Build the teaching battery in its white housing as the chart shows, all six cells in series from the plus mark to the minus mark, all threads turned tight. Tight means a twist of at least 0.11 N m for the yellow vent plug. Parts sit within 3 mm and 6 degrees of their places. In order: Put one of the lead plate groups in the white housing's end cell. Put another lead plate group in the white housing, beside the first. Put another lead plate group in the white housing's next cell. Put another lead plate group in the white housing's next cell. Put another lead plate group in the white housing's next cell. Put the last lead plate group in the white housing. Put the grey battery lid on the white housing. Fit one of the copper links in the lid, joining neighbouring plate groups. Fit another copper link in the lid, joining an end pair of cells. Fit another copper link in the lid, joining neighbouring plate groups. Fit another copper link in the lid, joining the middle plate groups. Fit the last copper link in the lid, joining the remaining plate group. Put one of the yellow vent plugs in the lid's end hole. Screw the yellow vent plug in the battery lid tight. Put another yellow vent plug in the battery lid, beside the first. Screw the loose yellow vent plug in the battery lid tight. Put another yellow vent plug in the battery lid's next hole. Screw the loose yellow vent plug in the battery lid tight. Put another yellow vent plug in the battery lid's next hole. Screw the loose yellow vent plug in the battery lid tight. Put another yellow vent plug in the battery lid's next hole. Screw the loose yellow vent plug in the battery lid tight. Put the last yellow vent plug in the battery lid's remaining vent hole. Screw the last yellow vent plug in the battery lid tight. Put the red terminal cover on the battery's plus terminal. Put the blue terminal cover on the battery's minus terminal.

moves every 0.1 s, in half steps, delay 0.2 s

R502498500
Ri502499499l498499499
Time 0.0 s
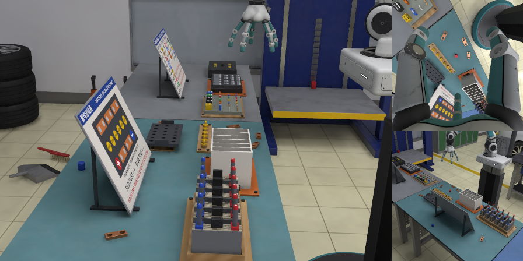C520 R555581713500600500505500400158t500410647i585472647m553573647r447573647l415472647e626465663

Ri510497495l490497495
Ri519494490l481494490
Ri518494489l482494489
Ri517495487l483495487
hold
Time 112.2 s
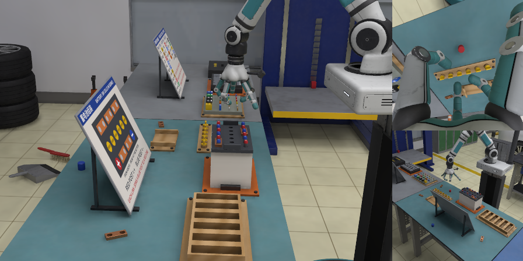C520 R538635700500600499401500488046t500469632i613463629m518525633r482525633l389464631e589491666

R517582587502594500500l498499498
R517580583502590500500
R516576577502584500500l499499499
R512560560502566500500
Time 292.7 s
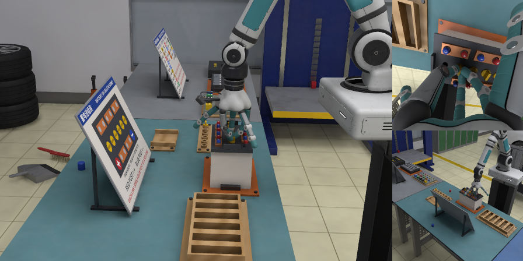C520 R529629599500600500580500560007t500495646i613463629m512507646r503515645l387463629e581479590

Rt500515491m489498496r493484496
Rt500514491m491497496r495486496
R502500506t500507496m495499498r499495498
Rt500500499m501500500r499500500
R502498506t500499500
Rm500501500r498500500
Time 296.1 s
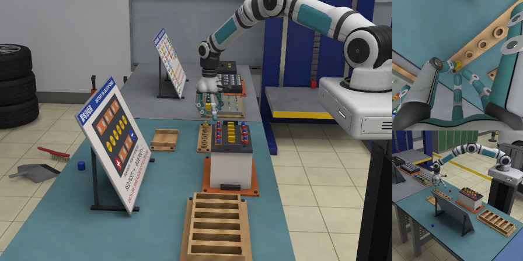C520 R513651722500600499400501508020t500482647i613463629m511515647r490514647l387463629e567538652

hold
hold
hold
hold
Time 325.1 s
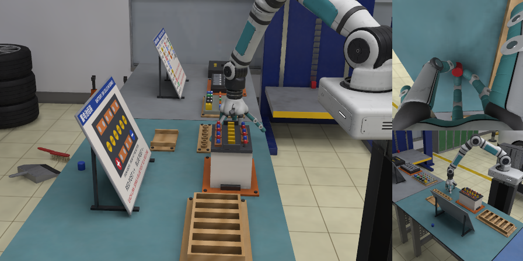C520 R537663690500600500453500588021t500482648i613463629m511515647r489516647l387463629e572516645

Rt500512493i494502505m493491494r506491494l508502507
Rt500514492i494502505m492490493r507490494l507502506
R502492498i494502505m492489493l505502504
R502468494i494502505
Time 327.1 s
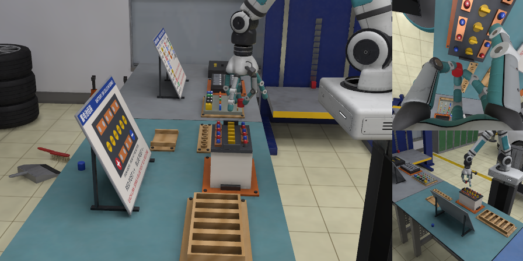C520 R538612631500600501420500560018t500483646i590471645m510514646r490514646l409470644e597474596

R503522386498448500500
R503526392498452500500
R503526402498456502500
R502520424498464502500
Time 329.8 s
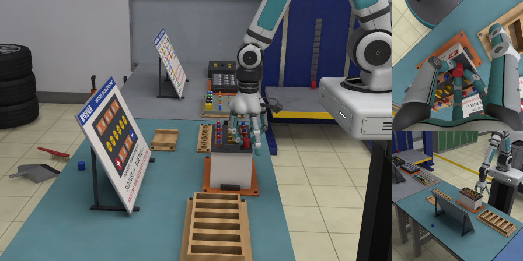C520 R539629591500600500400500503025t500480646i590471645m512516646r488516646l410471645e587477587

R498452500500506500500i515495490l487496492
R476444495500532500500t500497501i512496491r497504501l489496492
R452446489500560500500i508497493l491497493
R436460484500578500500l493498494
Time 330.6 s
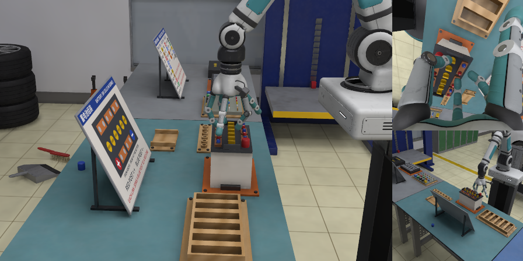C520 R521614586500600501429500571047t500469647i609464633m519525646r482526647l388464630e589476584

R425480482500596502500i504499496
R432482484498586502500
R446484486498568502500
R468488493500544502500
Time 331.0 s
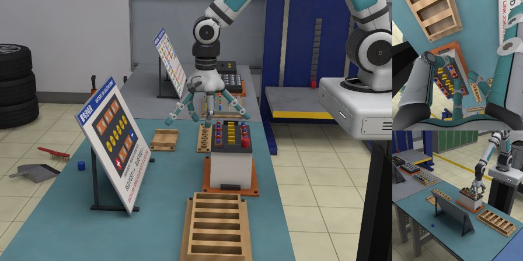C520 R504610582500600500492500600047t500469647i612464630m519525646r482526647l387463629e580479583

R488494498500520500500
hold
hold
hold
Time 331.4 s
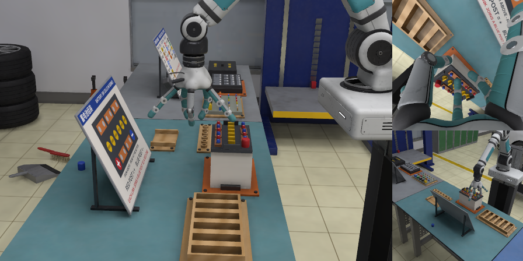C520 R500609581501600500512500599047t500469647i613464629m519525646r482526647l387463629e578481583

hold
R502496502
R502484502e500484500
R502468502e500468500
R502454502e502458500
R502448502e506456500
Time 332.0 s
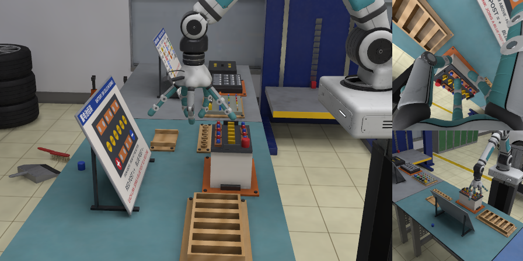C520 R500605581500600500512500599047t500469647i613464629m519525646r482526647l387463629e578477583

R502450502e504456500
R502454502e502458500
R502460502e500460500
R502460502e500460500
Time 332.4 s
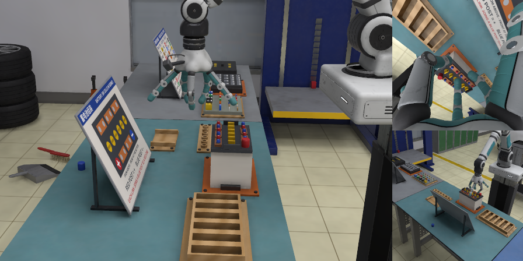C520 R500595581500600500512500599047t500469647i613464629m519525646r482526647l387463629e579468583

R502460502e498460500
R502460502e498460500
R502468502e494462500
R502480502e492472500
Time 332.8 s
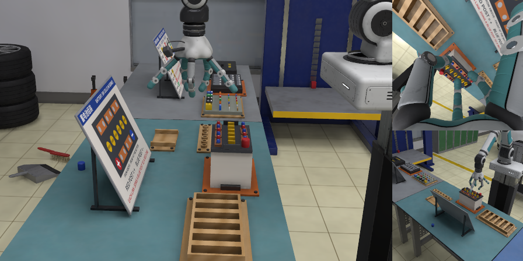C520 R500586581500600500512500599047t500469647i613464629m519525646r482526647l387463629e579459583

hold
hold
hold
hold
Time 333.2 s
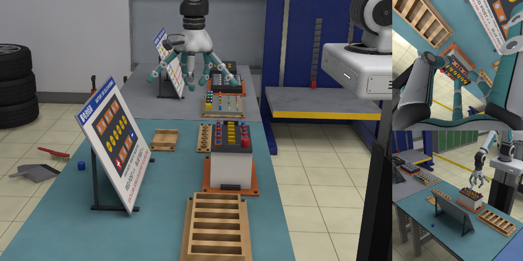C520 R500584581500600500512500599047t500469647i613464629m519525646r482526647l387463629e578456583

hold
B502499500
B508495500
B517491500
B526487500
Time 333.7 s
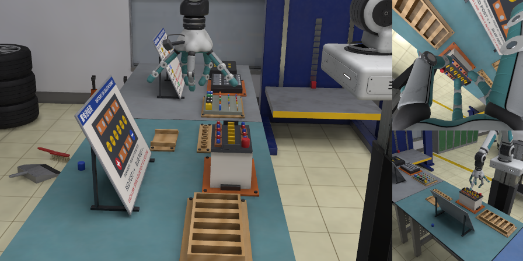C520 R500584581500600500512500599047t500469647i613464629m519525646r482526647l387463629e576456583

R496502504 B533483500
R498502502500500500500 B538479501
R500500502 B542477501
B546476500
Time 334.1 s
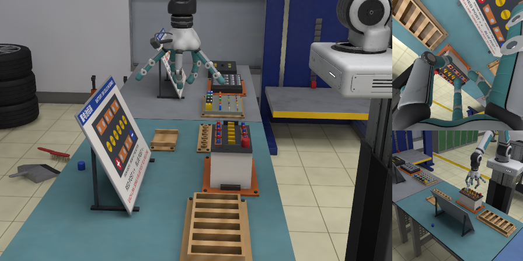C520 R487584587500600500512500599047t500469647i613464629m519525646r482526647l387463629e562456590

B548475500
B548475500
B546475500
B543477500
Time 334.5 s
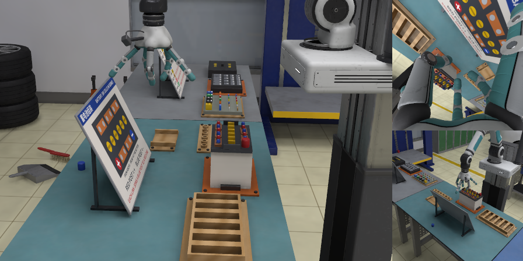C520 R466584596500600500512500599047t500469647i613464629m519525646r482526647l387463629e542455600

B539479501
B533482501
B526486500
B519491500
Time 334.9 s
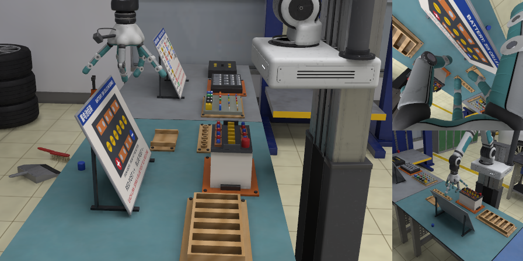C520 R448584605500600500512500599047t500469647i613464629m519525646r482526647l387463629e524455608

B511495500
hold
hold
hold
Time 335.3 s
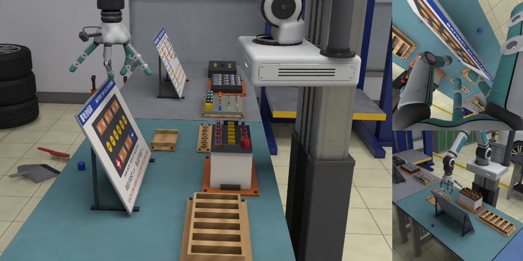C520 R440584609500600500512500599047t500469647i613464629m519525646r482526647l387463629e519455611

hold
hold
hold
hold
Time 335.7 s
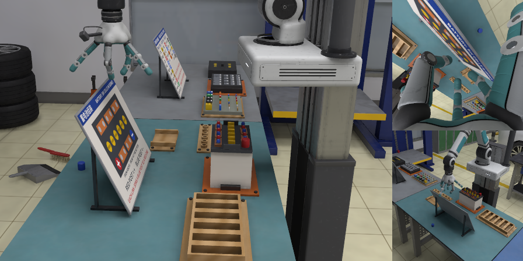C520 R441584608500600500512500599047t500469647i613464629m519525646r482526647l387463629e519455611

hold
R478500495500530500500
R452502488500560500500
R435504484500580500500
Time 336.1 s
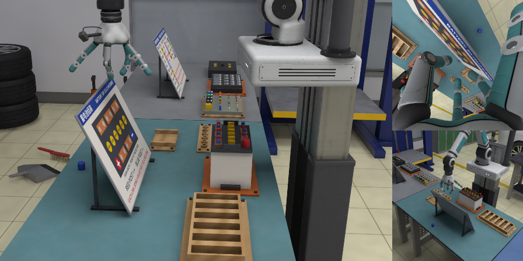C520 R440584608500600500515500599047t500469647i613464629m519525646r482526647l387463629e517456610

R429504484500590502500
R439502484500580502500
R456500489500562502500
R476500495500536502500
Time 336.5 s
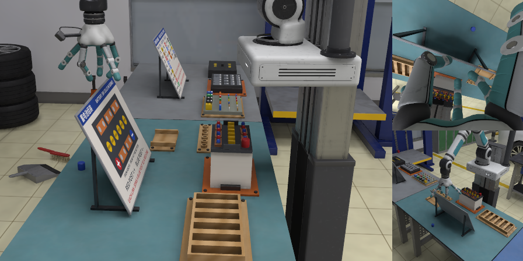C520 R425585604500600500569499573047t500469647i613463629m519525646r482526647l387463629e507463609

hold
hold
hold
hold
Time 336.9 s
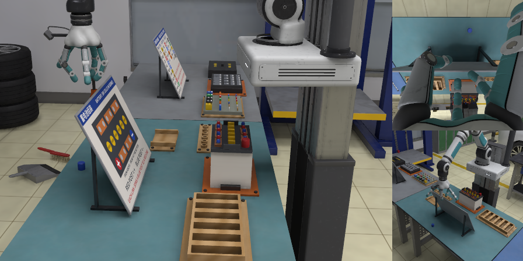C520 R421585603500600500583500556047t500469647i613463629m519525646r482526647l387463629e505465608

hold
R478494513498482500500
R449490526498462500500
R423488539500444500500
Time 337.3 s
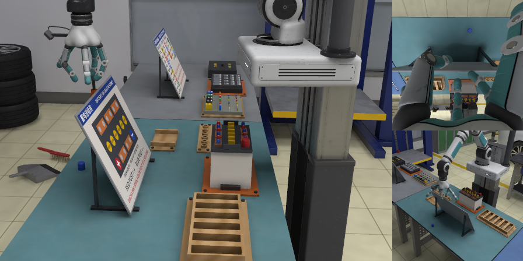C520 R419585604500600500580500560047t500469647i613463629m519525646r482526647l387463629e504466609

R406486547500430500500
R398484553500424500500
R402490551500424502500
R426522544500434502500
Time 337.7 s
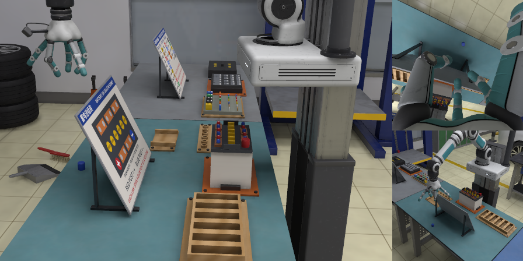C520 R399582613501600500542500591047t500469647i613463629m519525646r482526647l387463629e492478612

R457558533500448502500
R497588520500470502500
R530602505
R544608499
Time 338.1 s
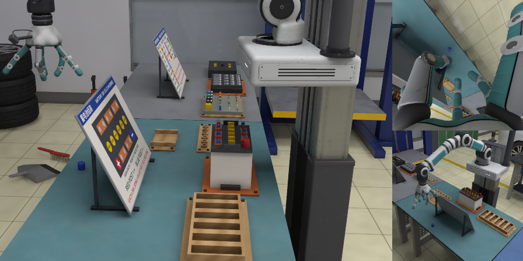C520 R388594620501600500504500600047t500469647i613463629m519525646r482526647l387463629e483492616

R544608497
R544610499
R544610499
R544610499
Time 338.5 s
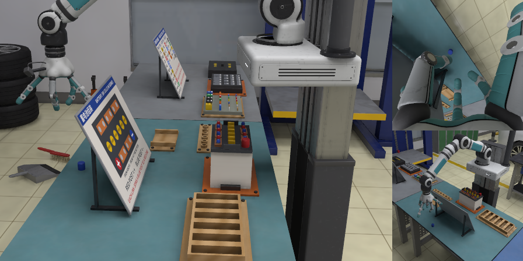C520 R397618620500600500504500600047t500469647i613463629m519525646r482526647l387463629e480496616

R544608499
R542604499
R538596499
R530574499
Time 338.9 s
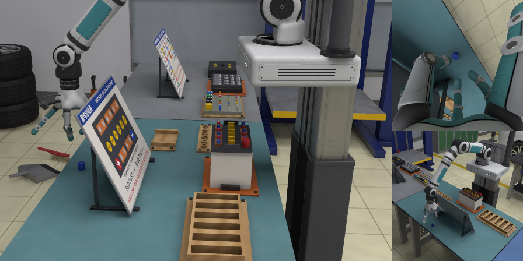C520 R407642620500600500504500600047t500469647i613463629m519525646r482526647l387463629e477505616

R522550501
R512524500
hold
R502498502
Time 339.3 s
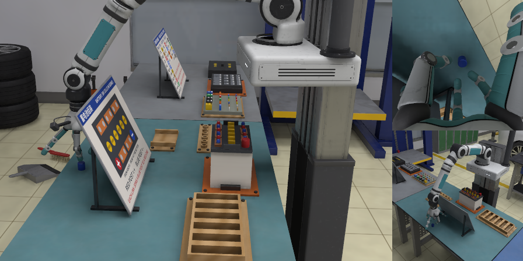C520 R411655619500600500504500600047t500469647i613463629m519525646r482526647l387463629e475512616

R502498502
R500500502t500502500m499499500r501498500
R492514508t500506500m497496500r503495500
R486528514t500509500m495494500r505493500
R488534512t500510500m494492500r506491500
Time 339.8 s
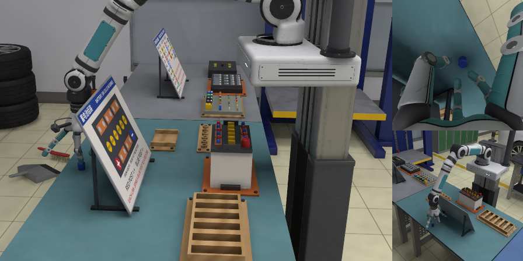C520 R410656620500600500504500600043t500471647i613463629m518524646r483524647l387463629e474514617

R494532508t500506500m493491500r507491500
R500518504t500506500m497496500r504495500
Rt500505500m497496500r503496500
Rt500504498i499500501m498498499r502497498
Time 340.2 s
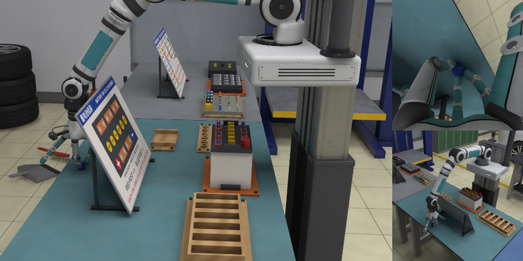C520 R408663622500600500504500600022t500481647i613463629m511516647r489515647l387463629e473521618

Rt500508494i496501504m495493495r506492494l503501503
Rt500512492i494502505m493490493r508489492l506502505
Ri494502505m494492494r506491494l506502505
Rt500514492i494502505m493491494r507489493l506502505
